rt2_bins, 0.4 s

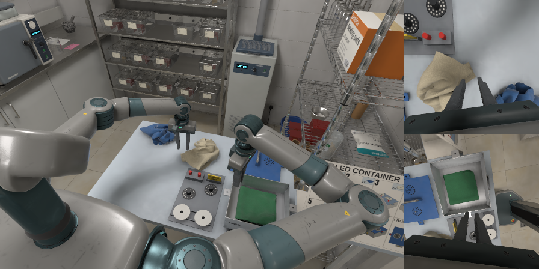R 482 -289 208, 0 0 -100, -95 32 0, 18. L 730 19 59, 0 0 -100, -13 99 0, 37. Base. Camera -52 -285 912, 71 19 -68, 27 -96 2

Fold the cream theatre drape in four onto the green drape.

0 128 128 128 128 128 128 220 131 124 118 128 126 178 182 128 128 128
